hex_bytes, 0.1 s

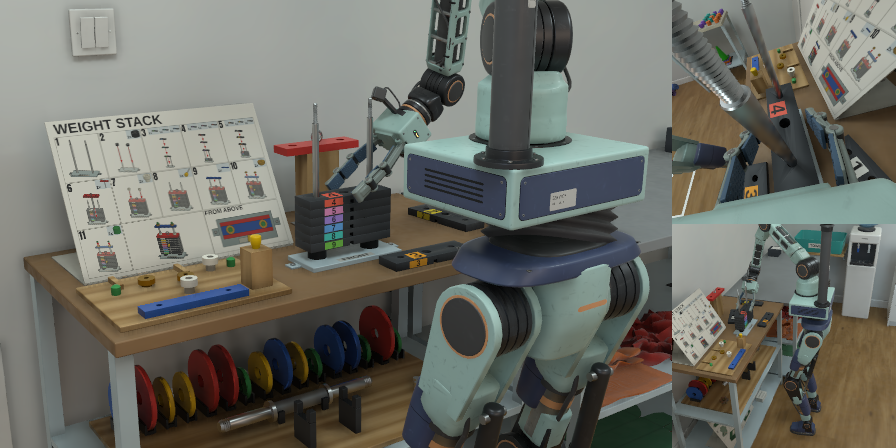R 22 376 1588, -66 61 -45, -56 1 83, 75. Base. Camera 502, 0 27 96, 100 0 0

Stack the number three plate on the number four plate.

8197FC7B9800800800755800800800
